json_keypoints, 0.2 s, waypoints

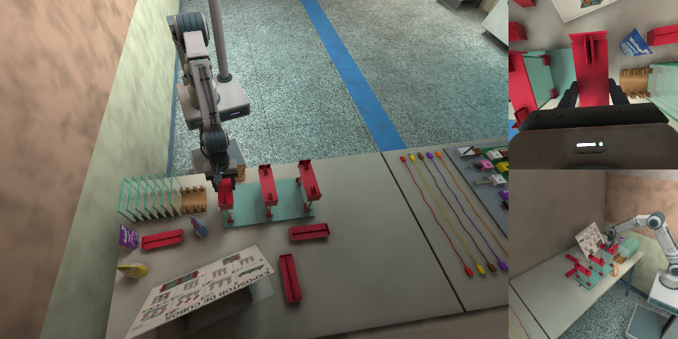R 644 -51 1054, 21 -5 -98, -21 -98 0, 55. Base. Camera 1059 -78 1825, -50 17 -85, 35 94 -1
{"arm": {"points": [619.0, -45.5, 1171.0, 651.8, -14.6, 1053.6, 636.0, -88.2, 1053.9]}, "base": [0.0, 0.0, 0.000]}

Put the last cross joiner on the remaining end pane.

{"arm": {"points": [615.5, -45.5, 1168.1, 647.3, -19.5, 1050.7, 633.6, -83.3, 1051.0]}, "base": [0.2, 0.0, -0.001]}
